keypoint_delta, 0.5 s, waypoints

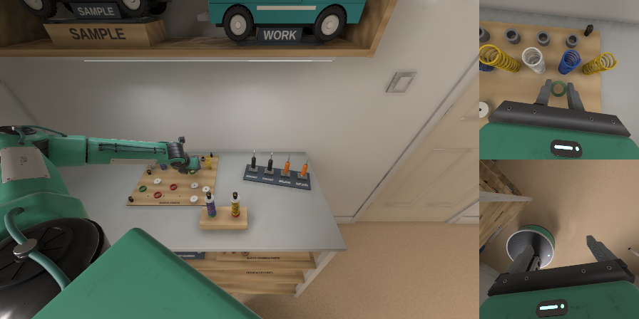R 552 516 7, 0 100 0, 86 0 -51, 110. L -230 611 620, 7 87 49, 99 0 -13, 32. Base. Head 31 41. Camera 662, 0 66 75, 100 0 0

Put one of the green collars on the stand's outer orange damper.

R500500500501500500501501500 L684442456468500505531500497 B500500500 E499500
